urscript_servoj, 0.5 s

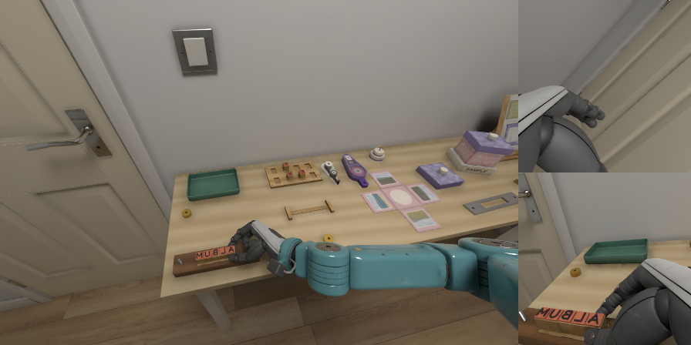R joints 43 44 -78 131 -3 -48 119, 386 1 38, 3 79 -61, 100 -4 1, 5, tips 15 33 124, 16 60 125, 7 45 63. L joints 53 101 18 140 63 -99 155, 376 425 544, 99 -7 -10, -6 -99 10, 96, tips 15 12 123, 21 -106 124, 4 -106 125. Torso joints 265. Base. Head -11 44. Camera 165 -16 503, 70 -14 -70, -20 -98 0
servoj([0.7500, 0.7699, -1.3572, 2.2944, -0.0586, -0.8435, 2.0696]) # right
rq_move(242) # right
set_thumb([0.015, 0.033, 0.124]) # right
set_index([0.016, 0.060, 0.125]) # right
set_middle([0.007, 0.045, 0.063]) # right
servoj([0.9244, 1.7610, 0.3083, 2.4388, 1.0961, -1.7222, 2.6998]) # left
rq_move(0) # left
set_thumb([0.015, 0.012, 0.123]) # left
set_index([0.021, -0.106, 0.124]) # left
set_middle([0.004, -0.106, 0.125]) # left
set_torso([0.265])
set_base([0.000, 0.000, 0.0000])
set_head([-0.1963, 0.7761])

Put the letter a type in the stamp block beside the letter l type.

servoj([0.7503, 0.7686, -1.3579, 2.2938, -0.0569, -0.8463, 2.0685]) # right
rq_move(221) # right
set_thumb([0.016, 0.026, 0.124]) # right
set_index([0.016, 0.066, 0.125]) # right
set_middle([0.007, 0.044, 0.063]) # right
set_head([-0.1951, 0.7757])
